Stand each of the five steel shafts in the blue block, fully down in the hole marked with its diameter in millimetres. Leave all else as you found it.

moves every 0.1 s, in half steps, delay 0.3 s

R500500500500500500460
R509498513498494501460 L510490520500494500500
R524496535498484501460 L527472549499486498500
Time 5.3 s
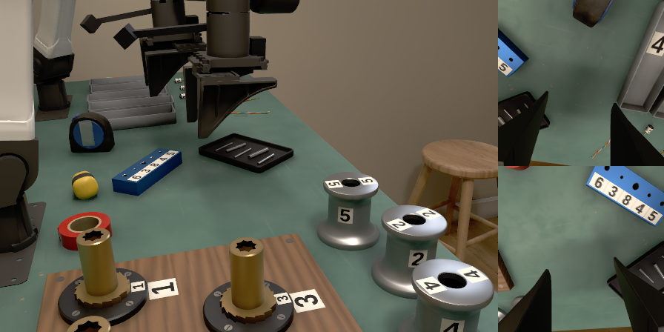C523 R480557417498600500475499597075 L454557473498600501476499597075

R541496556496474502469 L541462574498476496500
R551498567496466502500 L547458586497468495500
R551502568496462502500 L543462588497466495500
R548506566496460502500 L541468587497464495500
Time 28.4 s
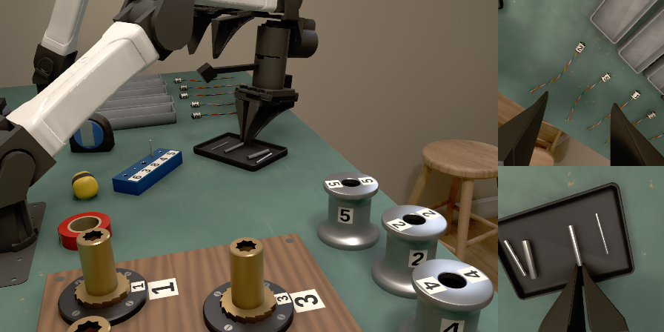C523 R494580461488599495433495574005 L475551513500600499433501574075

hold
R496504491497500504500
R498490492500500500500
R501482493502500499500
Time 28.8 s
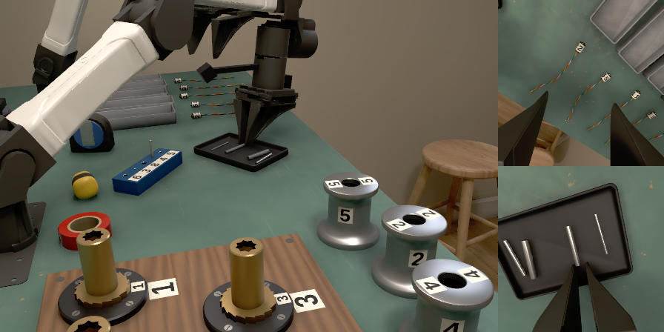C523 R494580461488599495433496574013 L475551513500600499433501574075

R502474495504500498500
R503472496505500496500
hold
hold
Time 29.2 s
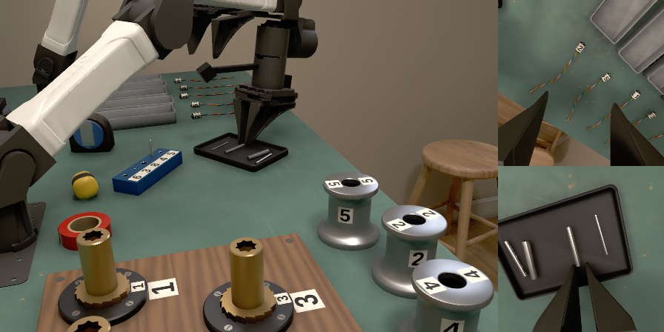C523 R494580461487599495433495574013 L475551513500600499433501574075

hold
hold
R504498494500500500500
R502508490497502504500
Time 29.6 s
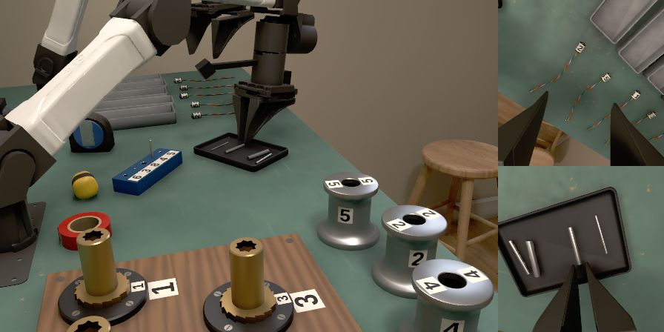C523 R494578461488599495433495574013 L475551513500600499433501574075

R500514491
R497518490495500504500
R496520491
R497520490496500506500
R497520490
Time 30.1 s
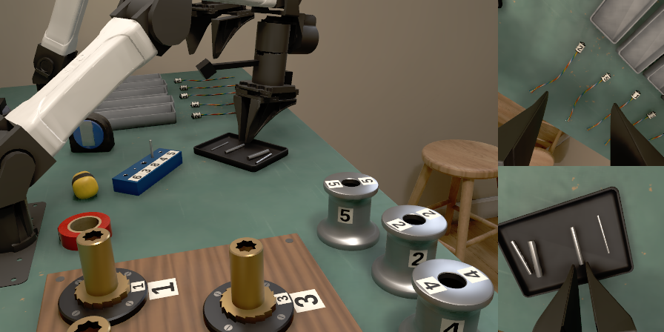C523 R494578460488599495434495575013 L475551513500600499433501574075

R498518492495500504500
hold
R499514494497500504487
hold
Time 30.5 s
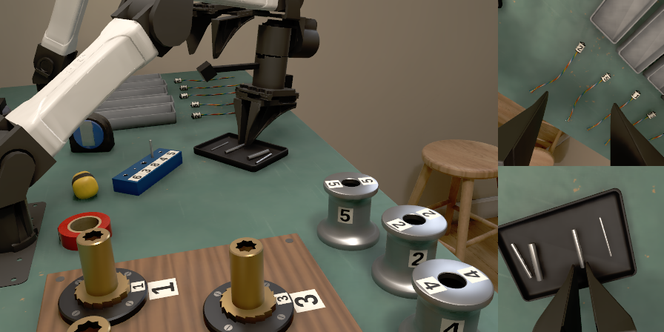C523 R494580460487599494434495575013 L475551513500600499433501574075

hold
hold
hold
hold
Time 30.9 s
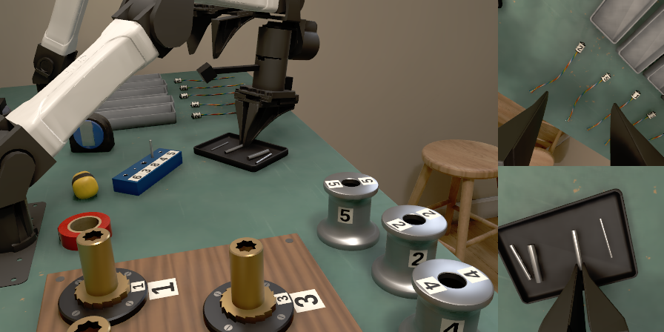C523 R494580459486599494434495575005 L475551513500600499433501574075

R496476491503504492500
R490446485507510483500
R480426472513516471500
R477420467520520463500
R473432462521522461500
R466452463519522462500
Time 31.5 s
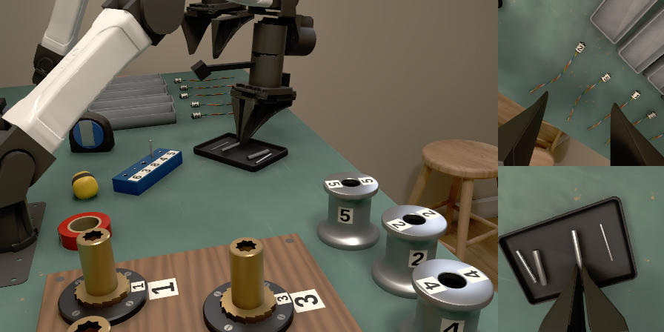C523 R492577457490599494436498577005 L475551513500600499433501574075

R460472459515522466500
R454482460514522469500
R456484464514522469500
R458482465515522468500
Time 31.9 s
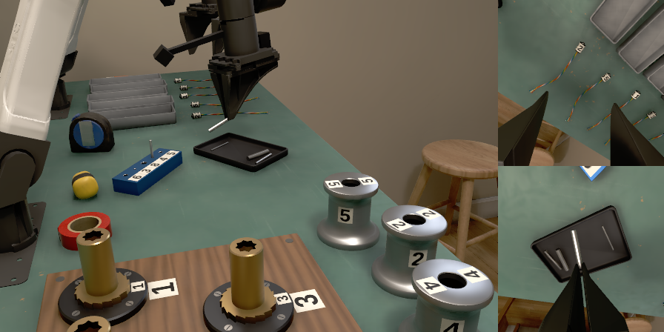C523 R487565450514599507448501585005 L475551513500600499433501574075

R460482464516522465500
R461484461516522465500
R459488462516522465500
R459490467517522467500
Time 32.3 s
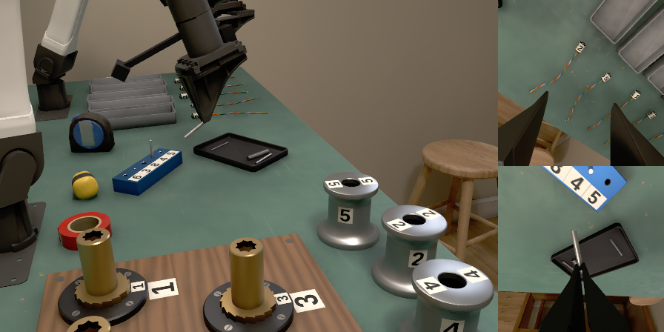C523 R479562444534593512460502592005 L475551513500600499433501574075

R456494464515524468500
R451496459513524467500
R451496459515522466500
R450498458515522466500
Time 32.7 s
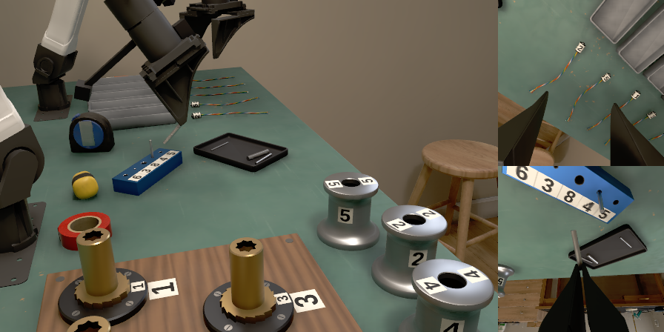C523 R470559437554583515474500597005 L475551513500600499433501574075

R445508456515522466500
R442516455513520467500
R454522465508512476500
R472520476
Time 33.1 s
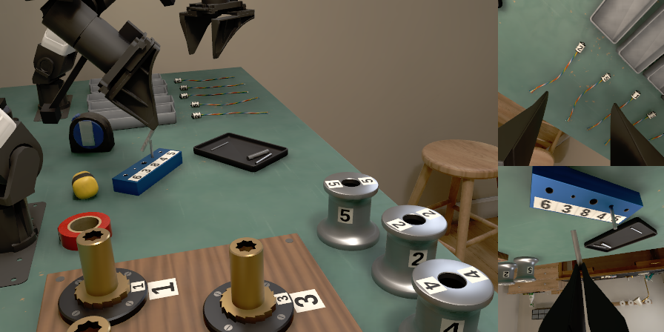C523 R460559430572568512488495599005 L475551513500600499433501574075

R488512490
hold
hold
hold
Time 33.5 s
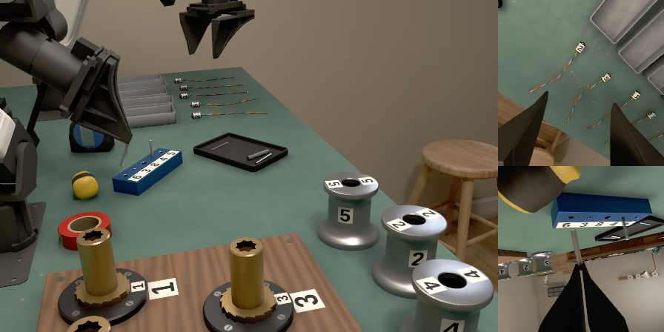C523 R452563424580559509495491599005 L475551513500600499433501574075

R505508496
R506514495493498495500
R507514496495502494500
R506512499497504495500
hold
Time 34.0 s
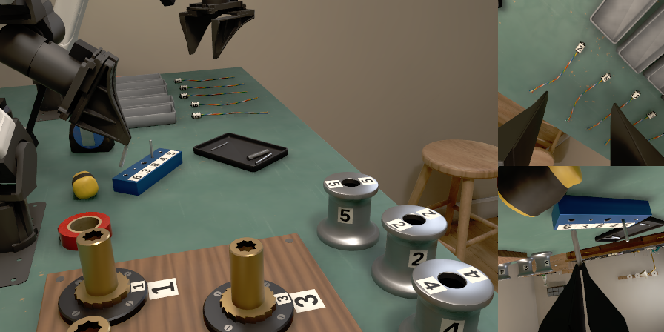C523 R451563424580559510495490599005 L475551513500600499433501574075

hold
R504500500500502496500
hold
hold
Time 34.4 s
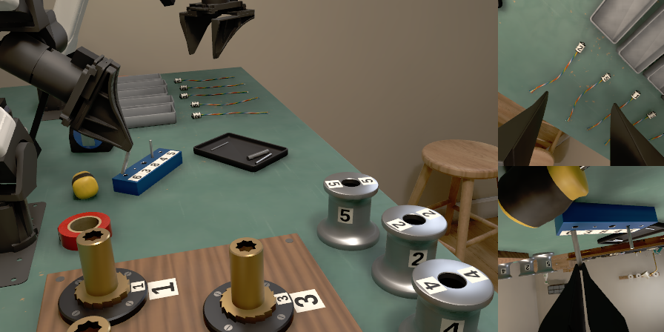C523 R452566424581559507497492600005 L475551513500600499433501574075

R504504503499502498500
R504508505
R504510505498504496500
R505508502499506494500
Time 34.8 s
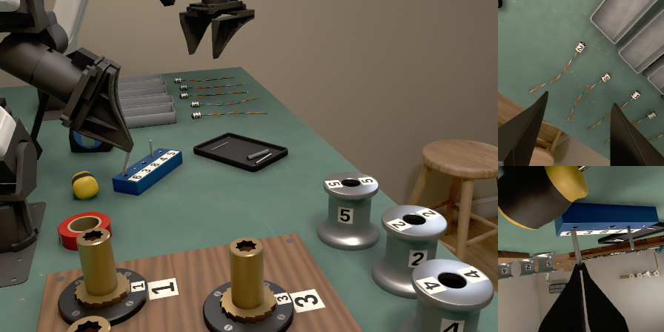C523 R452566424581558507498492600005 L475551513500600499433501574075

hold
hold
hold
R499508498498500501509
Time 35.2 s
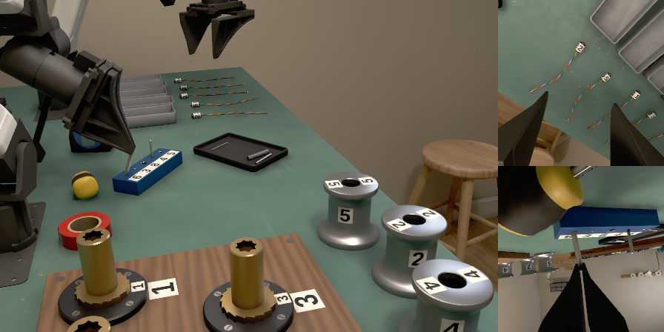C523 R452567424582557504499493600005 L475551513500600499433501574075

R496512497497500504509
R495512498497500504509
R494512496498498505509
R496512495498498505509
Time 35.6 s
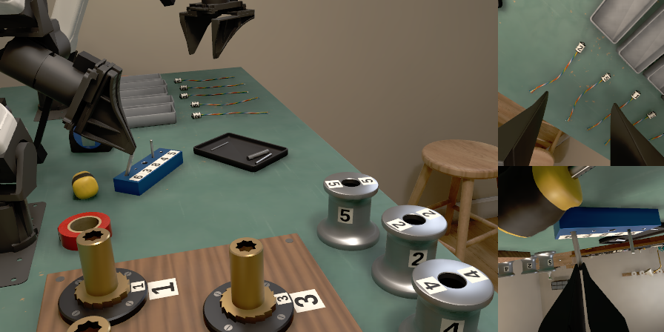C523 R453567424582557504500493600005 L475551513500600499433501574075

R494512496498498505509
R486508498501500506509
R479506502504500507509
R471506501503500510509
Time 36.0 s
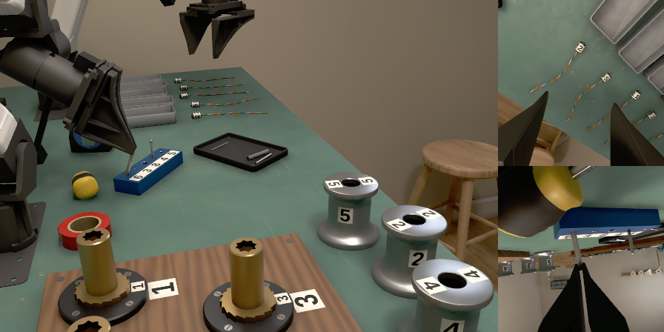C523 R453567424582556504499494600005 L475551513500600499433501574075

R468508502502500508509
R470508503502500508509
R477506503504500507509
R485502505504500507509
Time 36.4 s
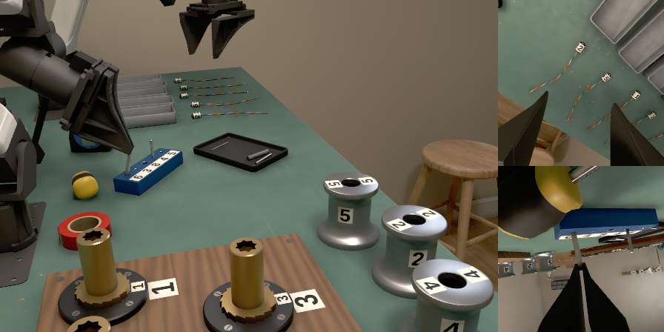C523 R451567424582557505499492600006 L475551513500600499433501574075

R487502506503500505500
hold
hold
R493510504500498504500
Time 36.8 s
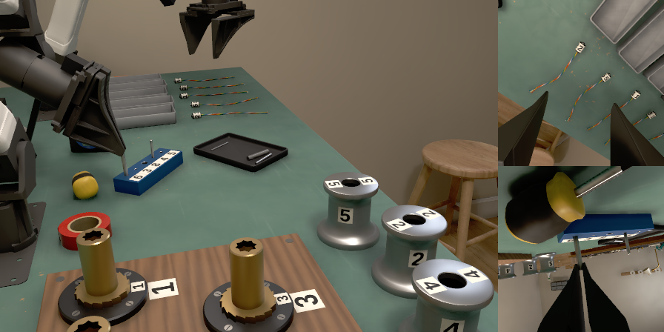C523 R448568424582557506499492600006 L475551513500600499433501574075

R494520501497496504500
R497524499496498502500
R498528496
R499522498
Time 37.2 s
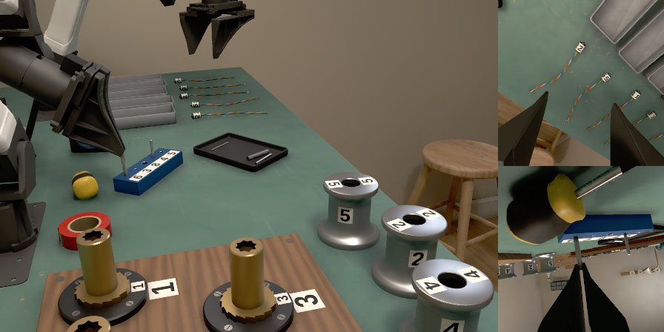C523 R448568424582557506498492600006 L475551513500600499433501574075

R497520499499502503500
R497516499
hold
R496512500500500504509
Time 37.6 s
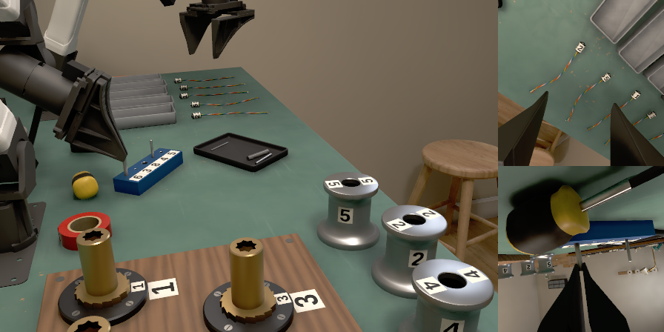C523 R449570424583556506498493600006 L475551513500600499433501574075

hold
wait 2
R496512500502500504510
hold
R496510500500502504500
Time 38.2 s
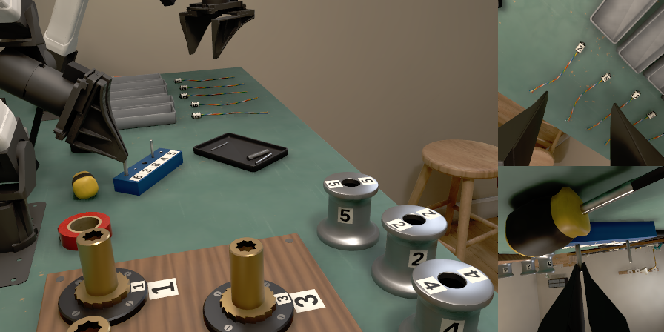C523 R449570424583555505498494600006 L475551513500600499433501574075

R496508502
R503494510501498506500
R517470521501494511500
R535456530500490518500
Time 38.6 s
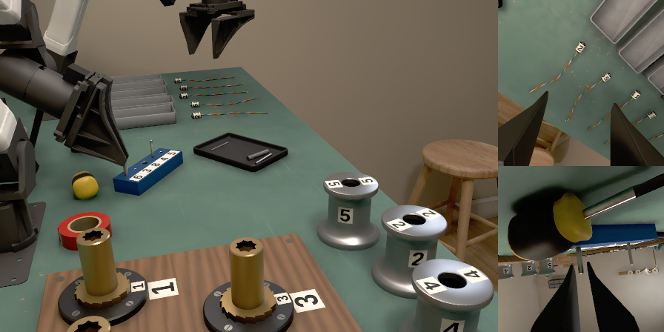C523 R449571423583556505498494600016 L475551513500600499433501574075

R553458539497486526500
R561472539493480530500
R560482540491478531500
R556490537489478532500
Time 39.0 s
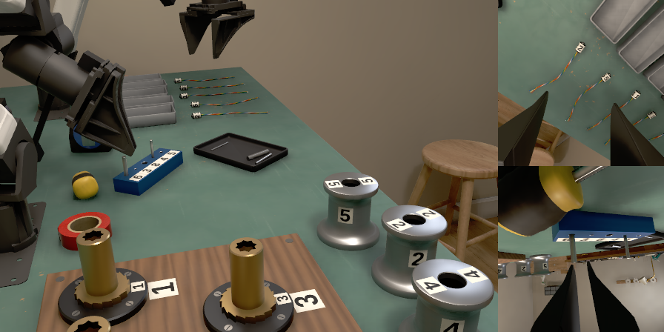C523 R454566426579561507494496600016 L475551513500600499433501574075

R554494533489480532500
R556498528490482534500
R554500524490482534500
R552504519488482535500
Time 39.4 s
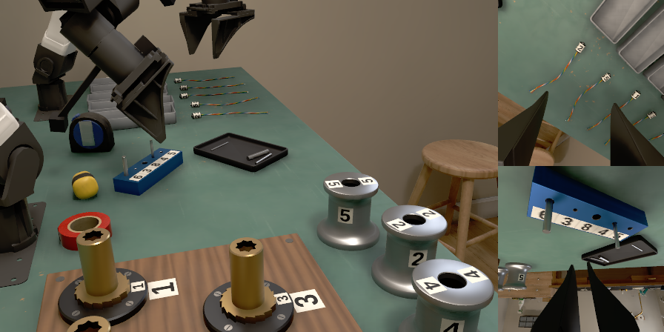C523 R465564432563577511480502598016 L475551513500600499433501574075

R549504518486482536500
R549506518486482536500
R552506519486482536500
R551508517485482534500
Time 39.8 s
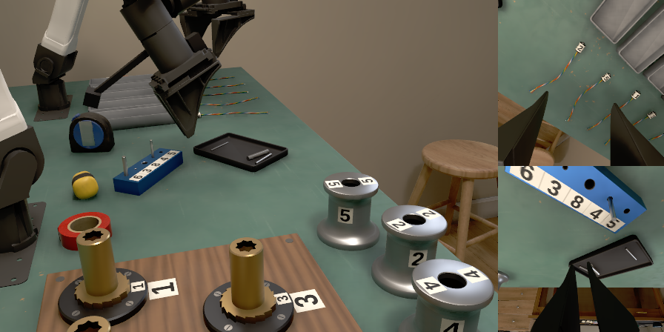C523 R475565437544589512467504594016 L475551513500600499433501574075

R552510519486482536500
R552512524486482536500
R554514524486482536500
R557520525486480536500
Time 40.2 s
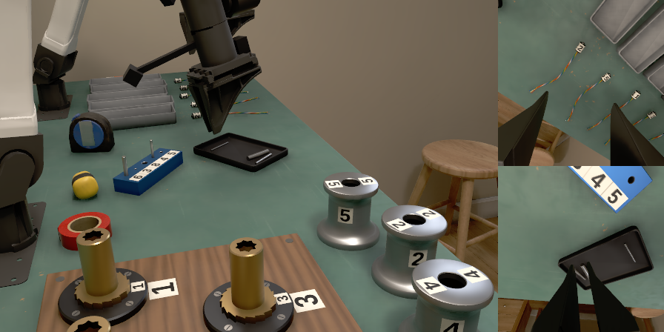C523 R485566441523597508455503589016 L475551513500600499433501574075

R561530524487480537500
R556538519489484532500
R541544511491490522500
R521538505492494515500
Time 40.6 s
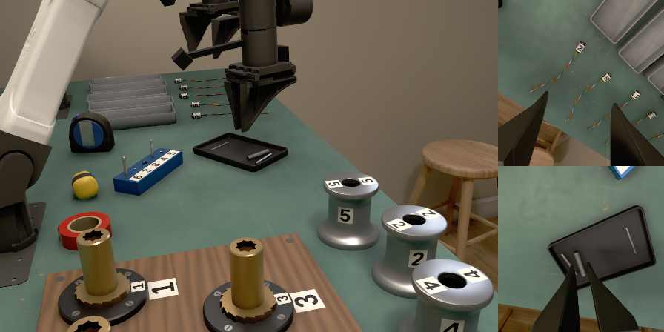C523 R496568447502600502444499583016 L475551513500600499433501574075

R506524499
hold
R499504498500500504500
hold
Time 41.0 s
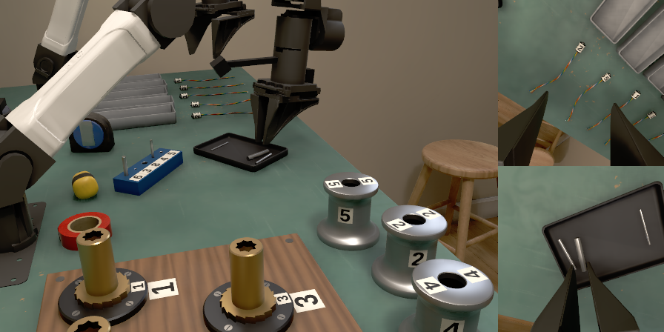C523 R503574450491600497439497579016 L475551513500600499433501574075

hold
R493510499498498505500
R493516504
R495518504499498507500
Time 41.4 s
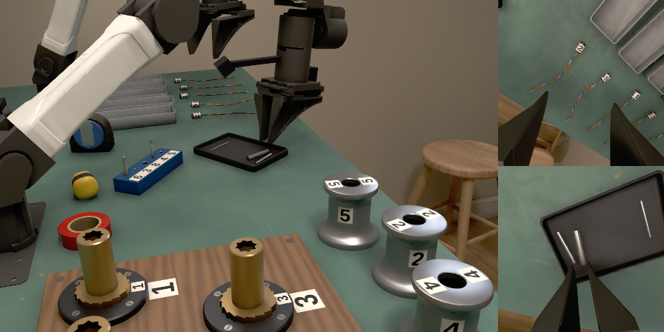C523 R504575450491600497439496579016 L475551513500600499433501574075

R499520507
R498518505498498505500
R494514501496498506500
R490512498
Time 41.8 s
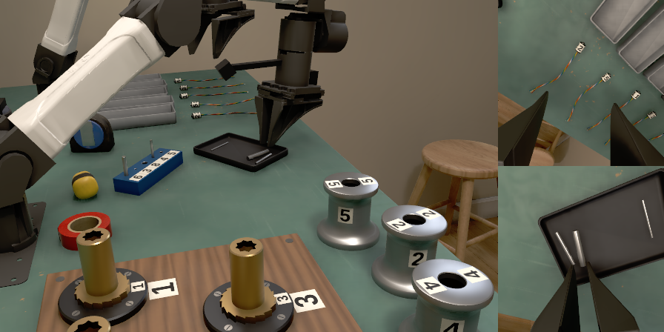C523 R504577451490599497438496579016 L475551513500600499433501574075

R487510497
R487510495495498509484
hold
hold
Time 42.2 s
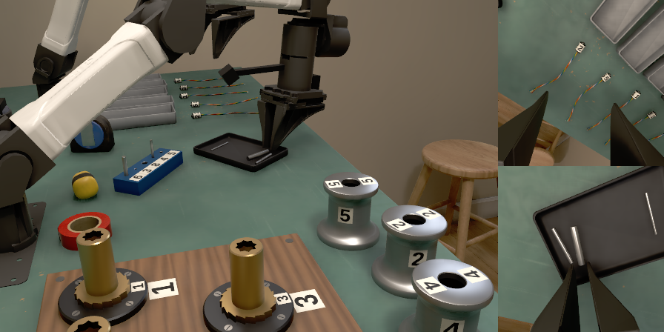C523 R505579452490599497438496579016 L475551513500600499433501574075

R480512492494498510500
hold
hold
hold
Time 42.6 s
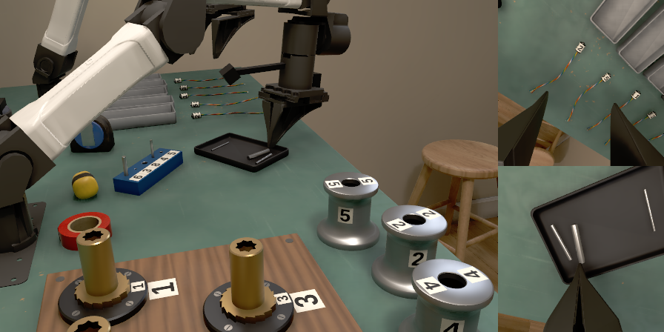C523 R506578452491600498438496579000 L475551513500600499433501574075

hold
R487494495498498505500
R489478496501498502515
R488472499500498500500
R489470501502496499500
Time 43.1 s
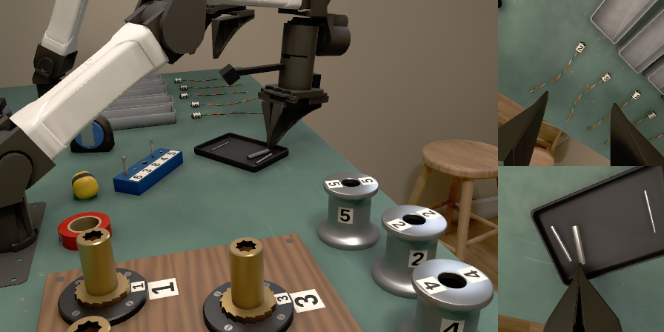C523 R505578452491600498438496579000 L475551513500600499433501574075

R489472501
R491472500
hold
hold
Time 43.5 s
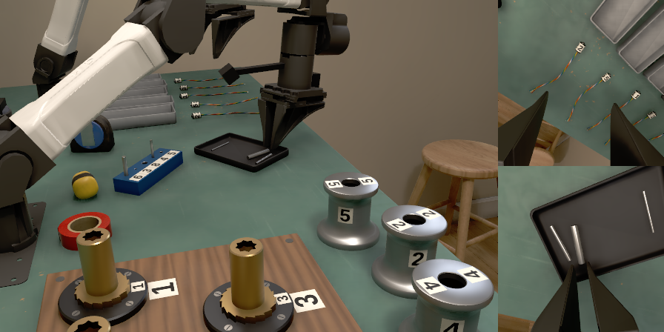C523 R505578453491600498438496578015 L475551513500600499433501574075

R485492496497498504500
R479508495495498509500
R479514493494498510500
R483514493494498510500
R483516493
R480518492492498511500
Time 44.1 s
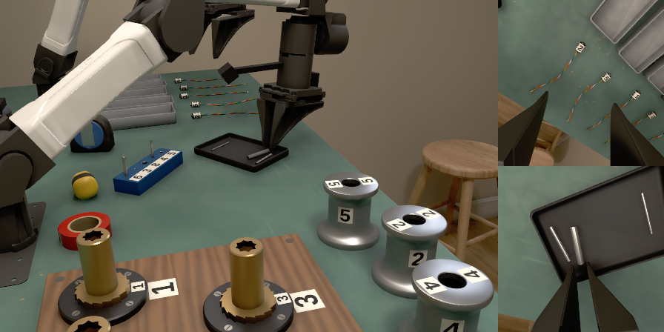C523 R505578453490599498438496578015 L475551513500600499433501574075

hold
hold
hold
R483508493495498509485
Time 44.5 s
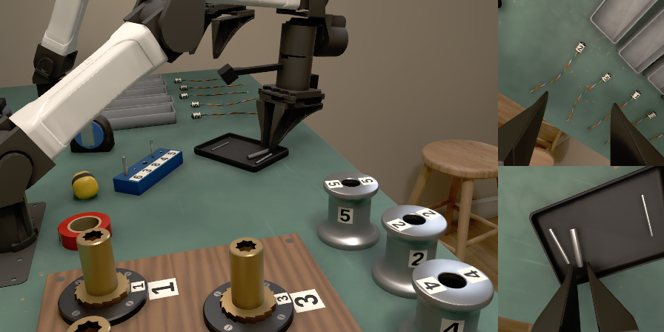C523 R504579452490599497438496578015 L475551513500600499433501574075

hold
hold
hold
hold
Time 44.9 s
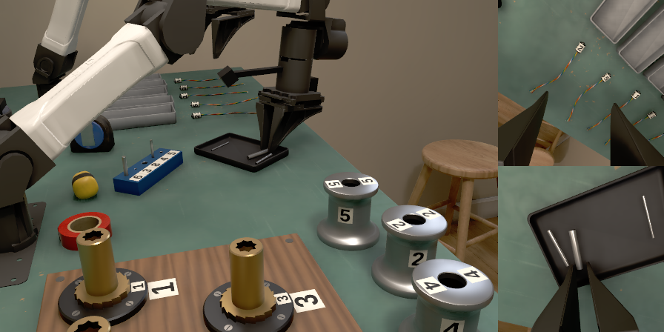C523 R504580452489599497438496578007 L475551513500600499433501574075

hold
R481474494500504496500
R478444495505508484500
R470424493513512471500
R470420493519516462500
R465434488521518461500
